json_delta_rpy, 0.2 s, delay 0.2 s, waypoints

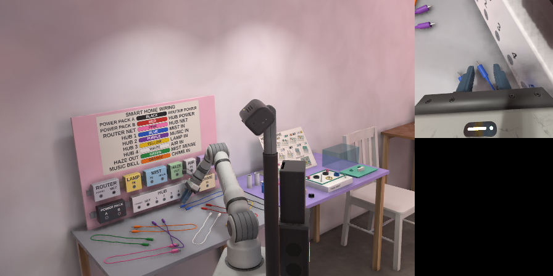R 504 -508 802, 53 32 -79, 51 -86 -1, 36. Base. Camera -231 1455 1691, 27 -93 -25, -96 -26 -6

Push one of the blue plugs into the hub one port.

{"arm": {"position": {"x": 1.9, "y": 2.2, "z": -7.8}, "rotation": {"roll": -1.2, "pitch": 1.5, "yaw": 1.6}}, "base": {"forward": 0.5, "left": 0.0, "turn_left": 0.0}}
